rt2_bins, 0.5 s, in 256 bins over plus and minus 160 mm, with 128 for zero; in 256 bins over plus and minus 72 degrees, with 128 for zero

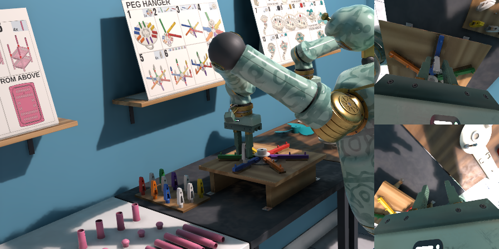R 469 -213 189, 1 -1 -100, -54 -84 0, 40. L 450 186 147, 0 0 -100, 100 -2 0, 28. Base. Camera -442 1325 610, 68 -69 -24, -72 -69 -9

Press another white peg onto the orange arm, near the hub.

0 128 128 128 128 128 128 162 143 190 135 129 128 127 190 128 128 128
